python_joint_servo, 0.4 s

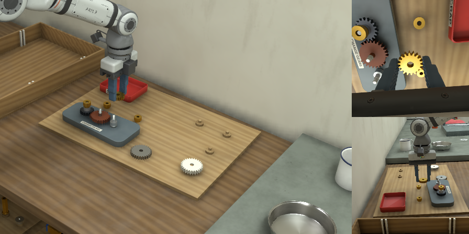R joints 12 39 79 0 62 77, 670 -130 92, -1 0 -100, 100 2 -1, 38. Torso joints 480. Base. Camera -466 -998 948, 72 43 -54, 55 -83 9
arm.servo_j([0.210, 0.679, 1.387, 0.001, 1.082, 1.336])
arm.gripper.move(0.038)
torso.move(0.480)
base.move(0.000, 0.000, 0.000)

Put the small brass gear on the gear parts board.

arm.servo_j([0.204, 0.803, 1.286, 0.001, 1.052, 1.342])
arm.gripper.move(0.028)
